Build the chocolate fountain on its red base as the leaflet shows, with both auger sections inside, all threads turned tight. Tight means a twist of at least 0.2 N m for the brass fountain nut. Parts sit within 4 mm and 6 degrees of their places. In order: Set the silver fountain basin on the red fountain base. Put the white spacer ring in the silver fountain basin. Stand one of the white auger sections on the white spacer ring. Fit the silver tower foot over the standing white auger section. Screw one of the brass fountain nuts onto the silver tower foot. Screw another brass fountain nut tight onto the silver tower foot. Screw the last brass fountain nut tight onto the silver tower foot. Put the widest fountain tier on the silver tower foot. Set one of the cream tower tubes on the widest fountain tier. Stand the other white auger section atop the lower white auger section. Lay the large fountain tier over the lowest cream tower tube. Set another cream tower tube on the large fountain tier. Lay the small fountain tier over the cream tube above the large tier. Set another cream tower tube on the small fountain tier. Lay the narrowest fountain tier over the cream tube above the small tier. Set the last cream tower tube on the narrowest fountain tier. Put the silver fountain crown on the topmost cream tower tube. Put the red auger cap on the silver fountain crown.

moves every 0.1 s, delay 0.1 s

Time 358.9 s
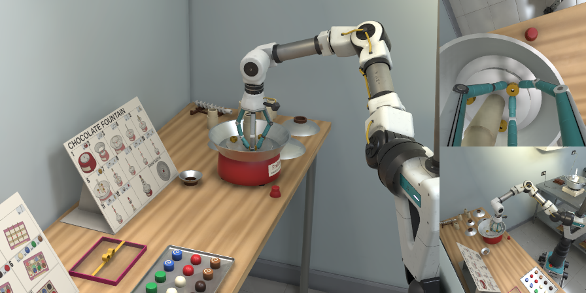C525 R534742769500600509410504456028t500480699i518510699m483509699e617644739

Rt500498500i501501500m498502500
Rt500498501
Rm499501501
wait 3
R502498498502487500500m501500500
R503498498504474500500
R504498498504461501500
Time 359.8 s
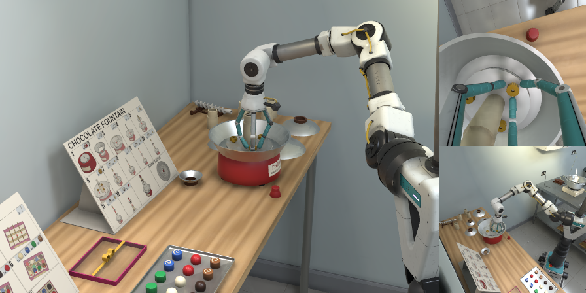C525 R534742769500600509413505451033t500477700i520511699m480511700e617644739

R504498499502455501500e517518509
R502498500499452500500e514524512
R502499501497455498500t500503500i498499501m503498500
R501499500497467498500t500505500i496498501m505497500
R501499499498480499500t500505500i496498500m505497500
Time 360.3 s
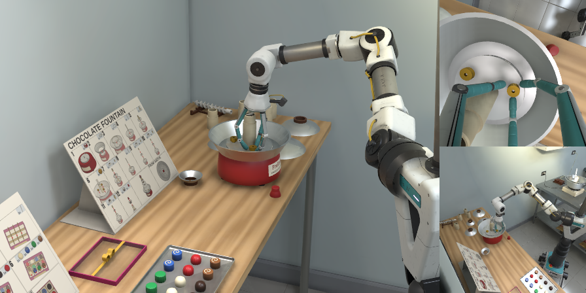C525 R534742769495600508454505412030t500479700i519511700m482511700e624648741

Rt500501500i498499500m501499500
Rt500506498i492495497m508495497
Rt500512496i485491494m515491494
Rt500516494i480488491m521488491
Rt500509497i487493495m515493495
R502498499500501500500
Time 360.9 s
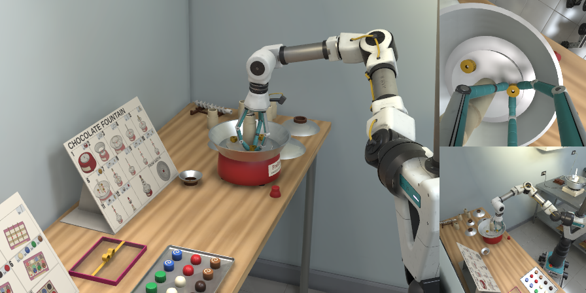C525 R534742769494600506465504406018t500485698i514508699m486507699e624651742

R501497499500506500500t500509497i486492495m515493494
R501498498500511500500i485492495m516492494
R501498498501515500500
R501498498501516500500
R501498498500517500500
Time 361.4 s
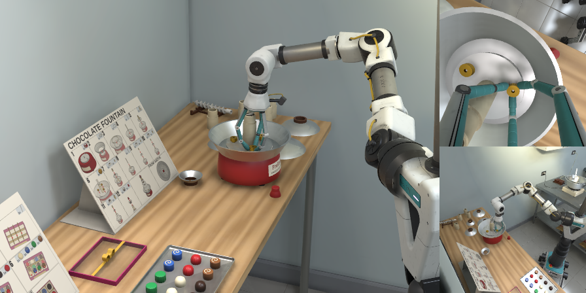C525 R534742769495600507455504411019t500485698i514508699m486507699e623650742

R501498498500517500500
R501498498500518500500
R501497498500518500500
R501498498500518500500
R501498499500518500500t500510497i484492494m516492494
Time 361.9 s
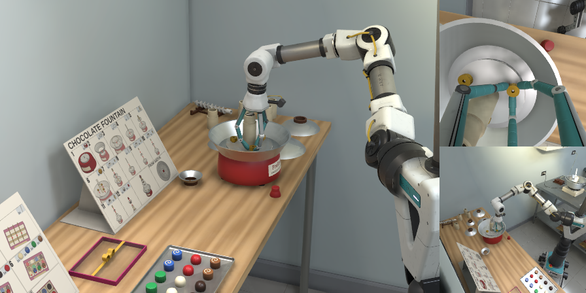C525 R534742769497600508436504424019t500485698i514508699m486507699e621647740

R501498499500517500500t500512496i482491493m519491493
R500498499500517500500
R500497499500517501500m518491493e493502501
R501497499500518501500i481492493
R501497498500518501500
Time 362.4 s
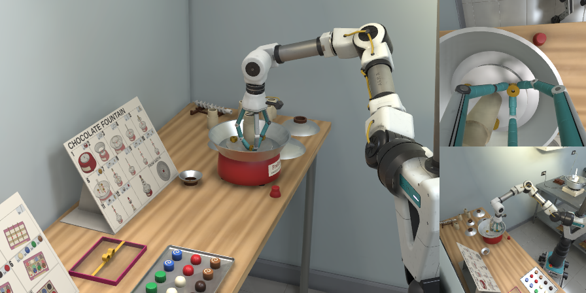C525 R534742769499600508420504440018t500485698i515507699m487507699e619645739

R501498498500517500500t500509498i484494495m514493495
R500498498501512500500
Rt500510497i483494494m514491494
R501498499500503500500t500512496i481494494m516490494
Rt500513495i480494493m516489493
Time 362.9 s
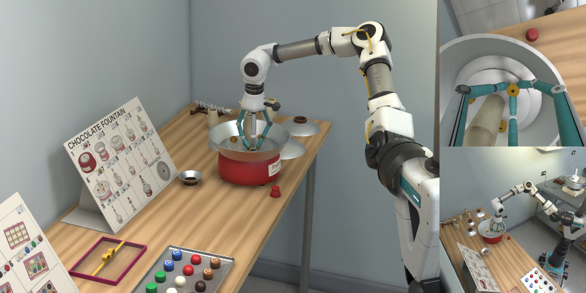C525 R534742769500600509411504455019t500484699i515506699m487508699e618644738

R501498499
Rt500512496i480495493
Rt500509497i484496495m512492495
Rt500503499i495498498m504497498
Rt500499500i501500500m500501500
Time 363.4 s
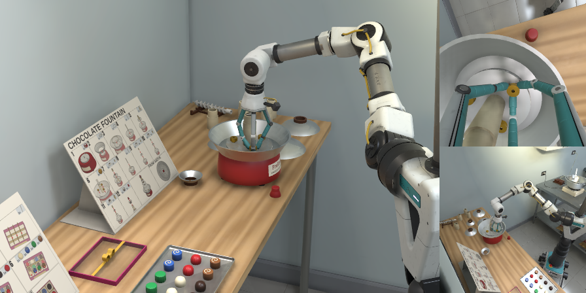C525 R534742769500600508410504456022t500483699i517507699m486508699e617644739

Rt500499500m499501500
Rt500499500i501501500m499501500
Rt500498500i502502500m498501500
Rt500497500i503503500m497502500
Rt500497500i503502500
Rm497502500
Rt500499500i501501500m497501500
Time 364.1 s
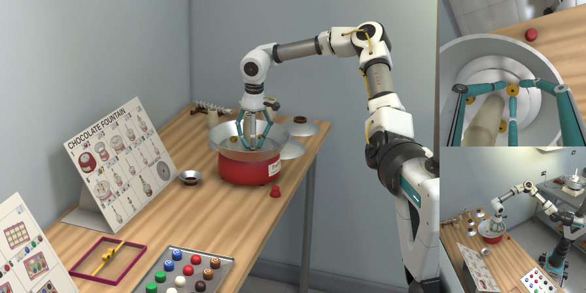C525 R534742769500600508410504456030t500479699i520510699m482511699e617644739

Rt500499500i500501500
Ri500502500
Rt500499500
hold
Rt500499500
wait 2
R502498499502488500500t500501500i498499499m502499499
R503498498504475500500t500506499i492495498m509495498
R503498498504462501500t500500501i499499500m501499500
R503498499503455501500t500505499i493496498m507496498
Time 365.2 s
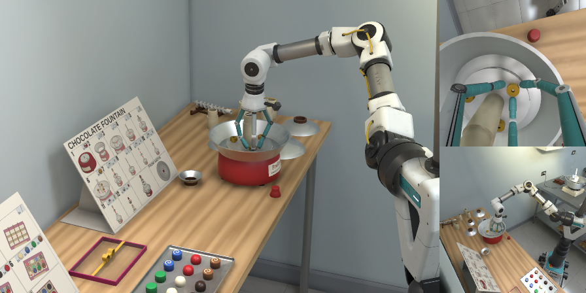C525 R534742769500600510415505448028t500479699i518510698m483510698e618644739

R503499500500452500500t500497501i504502502m496503502
R502499501498454499500t500501500i503501501m498502501
R502499500497466498500t500502501i503501501
Re500516509
Rt500504500
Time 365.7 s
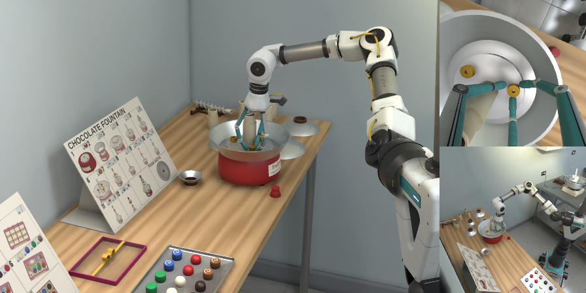C525 R534742769494600508458505410029t500480699i519511699m482511700e624649741

R501498499500497500500t500504499i492496498m508495498
Rt500511496i483490494m518490494
Rt500518493i475485490m526485490
Rt500516494i480488492m522488491
R501498499500501500500i481489492m521488491
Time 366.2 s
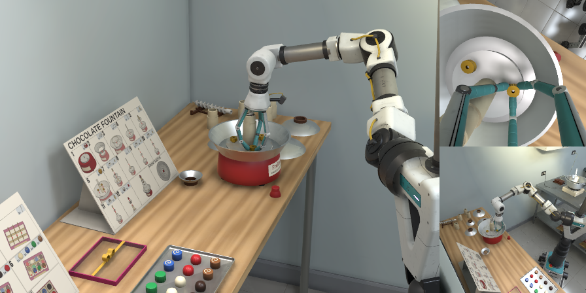C525 R534742769494600506465504407019t500485698i514508698m486508699e624651742

R501498498500505500500t500514495i481490493
R500498498500510500500
R500498498500514500500m520488491
R500498498500517500500
R501498498500518500500t500511496i484495495m515489494
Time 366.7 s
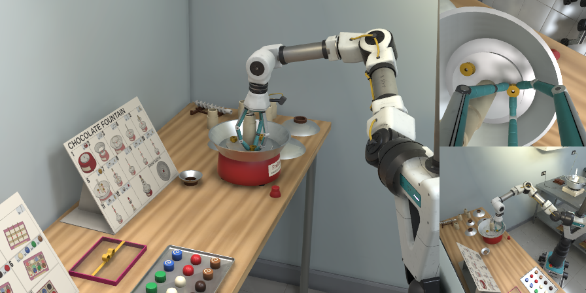C525 R534742769495600507457504410018t500485698i514506698m487508698e624650742

R501498498500518500500i484496495m514489494
R501498498500517500500
R501498499500517500500t500514495i480495493m517486492
R500498499500518500500t500516494i477493491m520484490
R500498499501518500500t500518493i473492490m522482489
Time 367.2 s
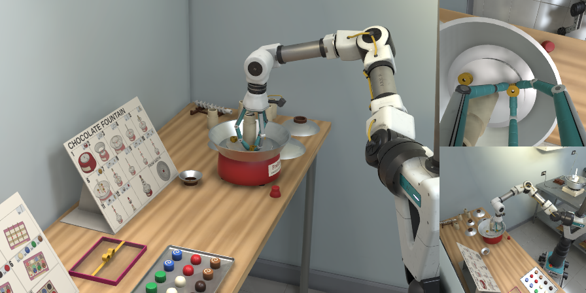C525 R534742769497600508438504422018t500485698i515506698m487509698e622648741

R500498499501518501500m522481489
R500498499500518501500i473493490
R500498499500518501500i473494490
R500498499500518500500
R500498499500518500500i472495490m521480489
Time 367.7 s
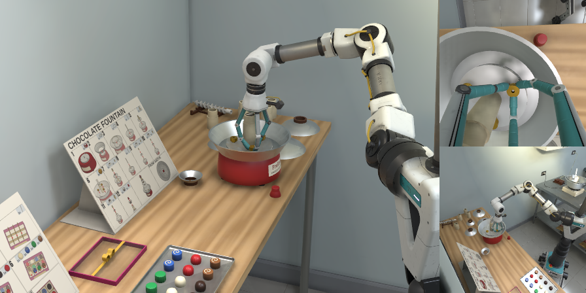C525 R534742769499600508421504439018t500486698i515505698m488509698e620646740

R500498499500517500500
R500498499500513500500i471496490m520479489
hold
hold
Ri471497490m520478489
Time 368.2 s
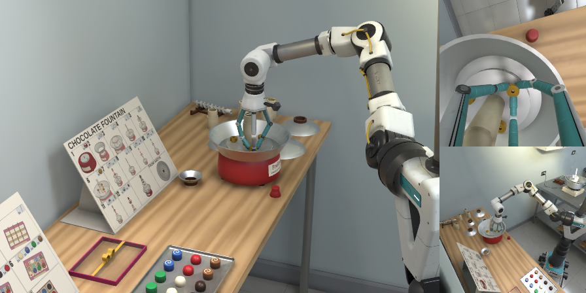C525 R534742769501600508411504455018t500486698i515505698m487509698e617644739

hold
Ri471498490m520477489
Rt500513495i478498492m516485492
Rt500505499i492499498m505494498
Rt500499500i501500500m500501500
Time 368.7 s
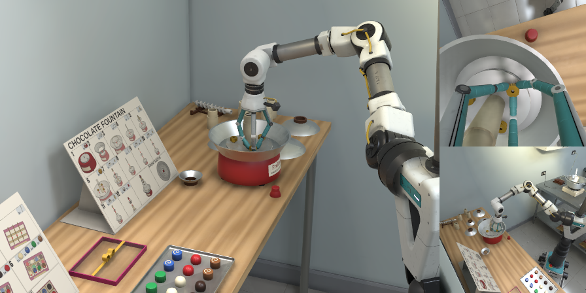C525 R534742769501600508410504456018t500485698i515505698m487509698e617644739

Rt500499500i501501500m499501500
Rt500499500i501502500m498501500
Rt500499500i501502500m497501500
Rt500498500i501502500m497501500
Rt500498499i501502500
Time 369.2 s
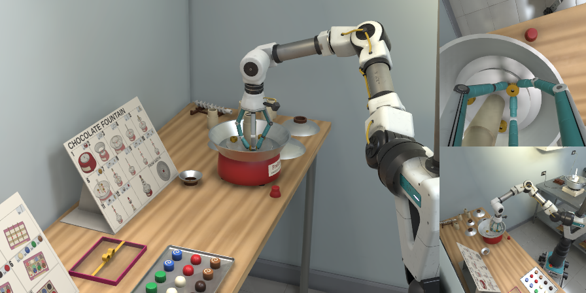C525 R534742769501600508410504456025t500482698i518506698m484511698e617644739

hold
Rt500498500i501502500m498500500
Rt500497502i501503501m497500501
Ri501503501
Rt500498501m498501501
Ri501501500
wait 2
Ri500501500
R502498499501498500500m501499500
R502498499502487501500t500501500i499500500
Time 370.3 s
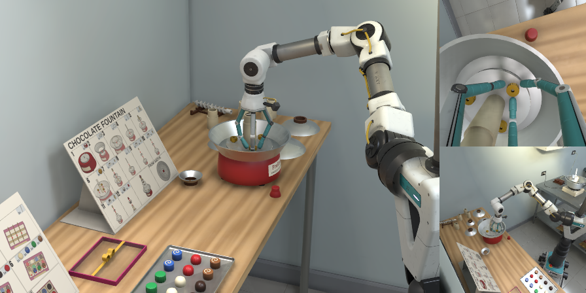C525 R534742769501600508410504456034t500477699i520512699m480512700e617644739

R503498498504475501500e510509505
R503498499504463501500
R503498499502455500500
R502499500499452499500
R502499500497454498500t500503500i498499500m503499500
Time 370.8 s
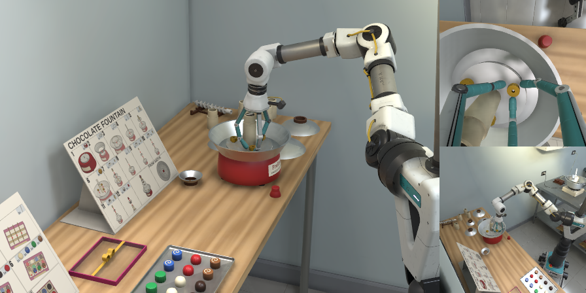C525 R534742769496599511434506425032t500478699i519511699m481511700e622646740

R501499500497467499500t500505500i496498500m504498500
R501499499498480499500t500505500m504497500
R501498499t500504500i496498500m503498500
R502498499500497500500t500502499i497498499m503498499
Rt500507498i490494497m511494496
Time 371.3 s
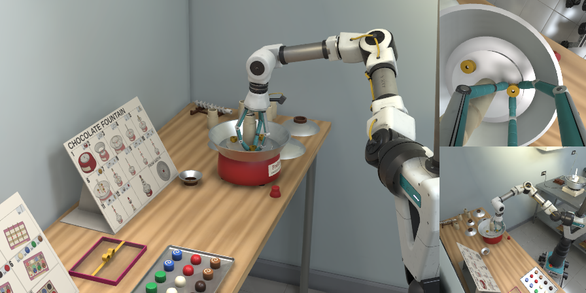C525 R534742769495600506464504407023t500484699i516510699m484509700e624651742

Rt500510496i487492495m515492494
R501498499500505500500i487492495m515492494
R501498498500511500500i487492495
R501498498500515500500m515491494
R501498498501517500500t500511497i485491494m516490494
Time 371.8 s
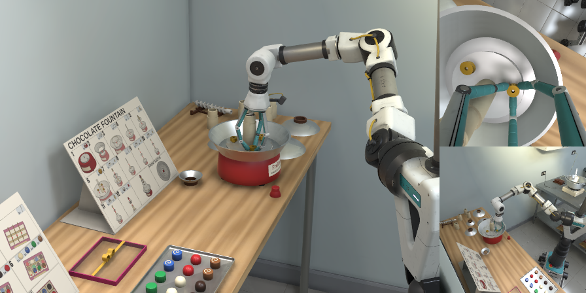C525 R534742769495600507457504410019t500485698i515508699m486509699e623650742

R501498498501517500500t500512496i483491493m517488493
R501498498500518500500t500514495i479490492m519486492
R501498498500518500500t500516495i477490491m520485491
R501498499500518500500t500516494i477491491e493502501
R501498498500518500500t500515494i476492491m519485491
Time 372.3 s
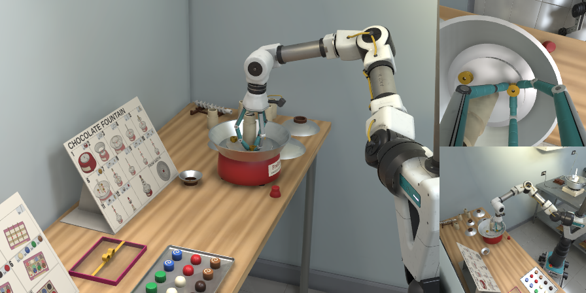C525 R534742769497600508439504421018t500486698i516506699m487508699e622648741

R501498498500518500500t500514495i477494492m517486492
R501498498500518500500
R501498497500518500500i475495491m516485492
R501498497500518501500
R501498497500518501500i474497491m516484492
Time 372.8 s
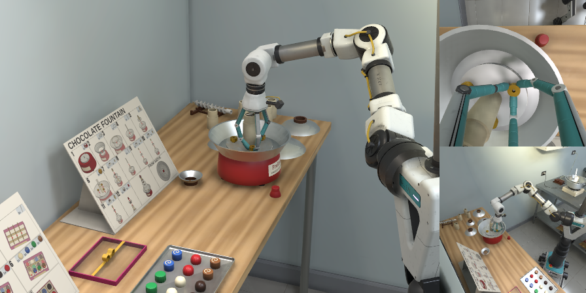C525 R534742770499600509423505437018t500486698i517505699m488508698e620646740

R501498498500518501500
R500498498500517500500
R500497498500513500500i473498491m516482492
hold
Ri474500492m517480491
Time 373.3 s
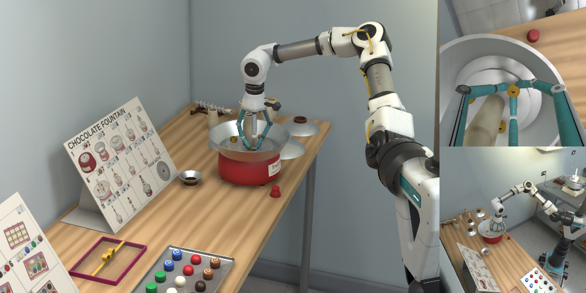C525 R534742769501600509411505454018t500486698i515504698m487509699e618644739

Ri475501492
Ri475502492m516480491
hold
Rt500510497i484497495m513487494
Rt500503499i494500498m504495498
Rt500499500i501500500m499500500
Rt500499500i501501500m499501500
Rt500499500i501501500m498501500
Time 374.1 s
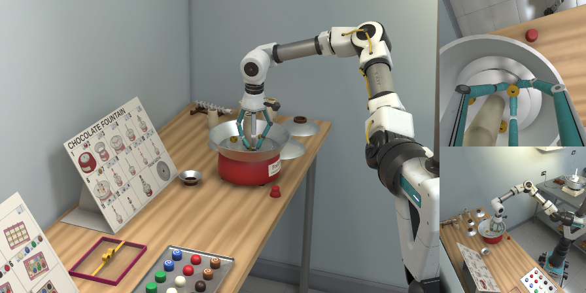C525 R534742769501600509410505456020t500484698i516505698m486510699e617644739

Rt500499500i501502500m498501500
R501499499t500497500i502503500m497502500
Rt500497499
Ri501501500m498501500
Rt500498500i501502500m498500500
Rt500498501i501503500m498500500
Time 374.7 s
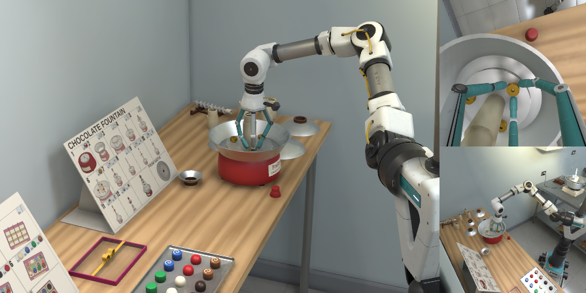C525 R534742769501600509410504456029t500480698i519508699m482512699e617644739

Ri501503501m498500500
Rt500498501
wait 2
R502498498502488500500t500502500i497499499m503498499
R503498498504475501500t500506499i491496498m508495498
R503498498504462501500t500501500i497499500m502499500
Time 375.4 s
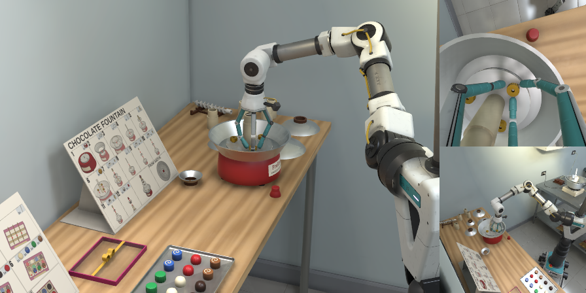C525 R534742769500599510415505448027t500479699i517510699m483510698e619644739

R503498499502454501500i502501501m497501501
R502499500499452500500t500497501i505502501
R502499501497454498500t500502501i499499501m501499501
R501499500497467498500t500504500i496498500m504498500
R501499500498480499500t500505500
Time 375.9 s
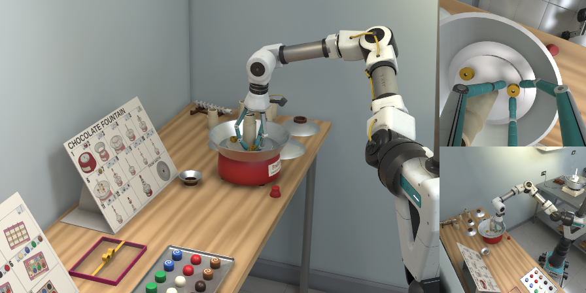C525 R534742769494600508454505411028t500480700i518510700m482510700e624648741

R501499499t500504499i496498499m504498499
R502498499500497500500t500509497i488493496m511494496
Rt500512496i483490494m516491494
R501498499501501500500t500508497i487492495m512493495
R501498499501505500500i488494495e497504502
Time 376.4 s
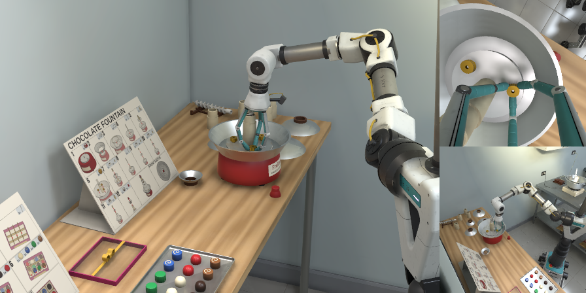C525 R534742769494600506464504407019t500485698i515508699m486508699e624650742

R501498498500510500500
R501498498500515500500
R501498498500517500500t500508497i485493495m513492495
R501498498500518500500t500510497i484493494m514491494
R501498499500518500500t500512496i480492493m517488493
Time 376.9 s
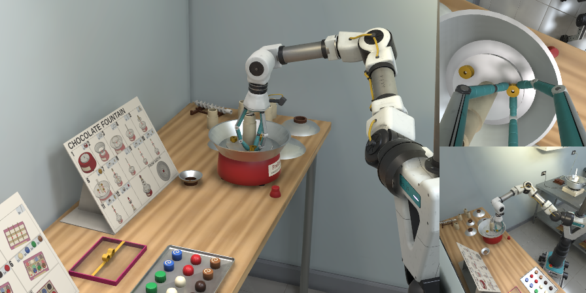C525 R534742769496600507451504413019t500485698i515507699m487509699e623650742

R501498499500518500500t500515495i477491491m519485491
R501498499500517500500t500517494i474490490m521483490
R501498499500517500500m519482490
R501498499500518500500t500516494i474492490m518481491
R501498498500518500500i473493490m516480491
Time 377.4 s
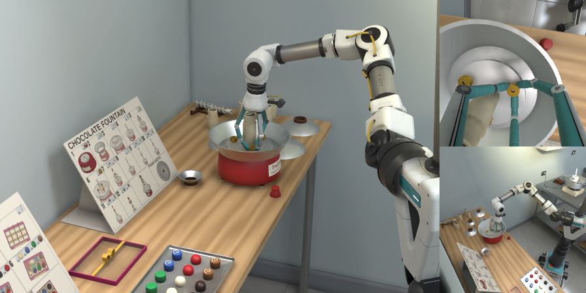C525 R534742769498600508433504426019t500485698i516506699m489511698e621647740

R501498498500518500500
R501497498500518500500i473495490m514478491
R501497499500518501500t500516495i473496491m513477492
R501497499500518501500e493501501
R501498499500518501500i473497490m513476491
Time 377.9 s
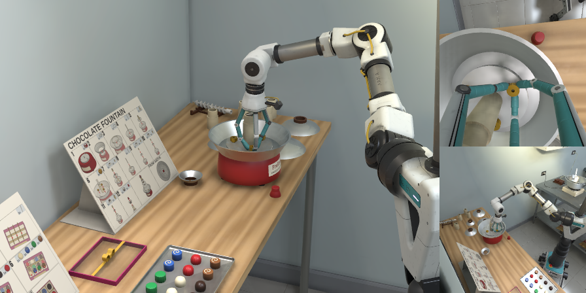C525 R534742769500600508417504444018t500485698i516506699m488508698e619645739

R501498498500513500500t500515495i472497490m517487492
Rt500513495i473498491m516489493
Ri474498491m515490493
Rt500512496i474499492m515490494
Ri474499491
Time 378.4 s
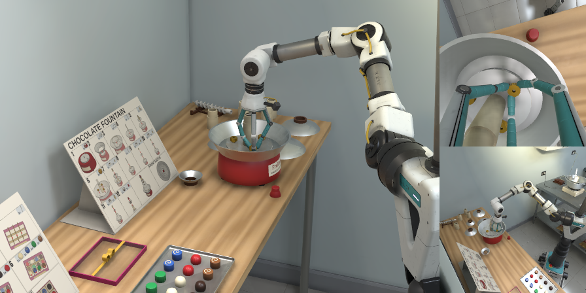C525 R534742770501600508411504455018t500486698i516506699m486505698e618644739

Ri473498491m517489493
Rt500509497i481495494m513491495
Rt500503499i493499498m505497498
Rt500499500i501500500m500500499
R500498498t500499500i501502500m499501500
Rt500499500i502502500m499501500
Rt500499500i502502500m499501500
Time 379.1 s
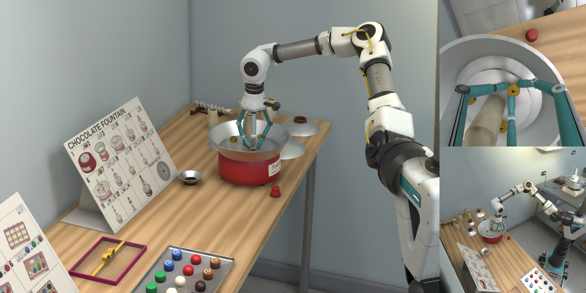C525 R534742769501600508410504456022t500483698i517507699m484506698e617644739

Rt500497500i503502500m497502500
hold
Rt500498499
Rt500498500i500501500m499502500
Rt500498501i500502500m499503501
Rt500498501
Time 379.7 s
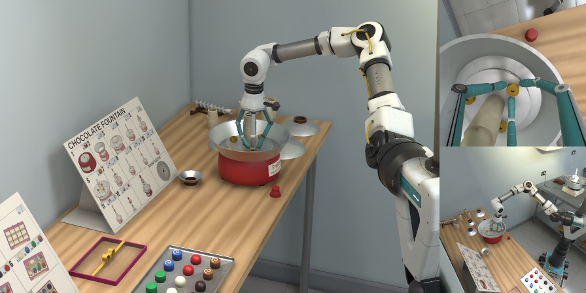C525 R534742769501600508410504456030t500479698i520510699m481509699e617644739

hold
Rt500499500
Rm500501500
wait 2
R502498498502488501500t500501500i497499499m503498499
R503498498504475501500t500506499i492496498m509495498
R504498498504462501500t500501500i499500500m502499500
R503498499503455500500t500499501m497502501
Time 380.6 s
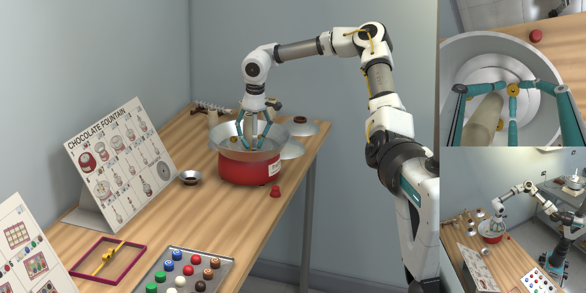C525 R534742769499599510418505444024t500481698i516509698m485509698e619644739

R502499500500452499500i504502502m495503501
R502499501498454499500t500502501i499499501m502499501
R501499500497466499500t500505500i496498500m504498500e504522511
Rt500506500i495497500m505497500
Rt500504499i496498499m504497499
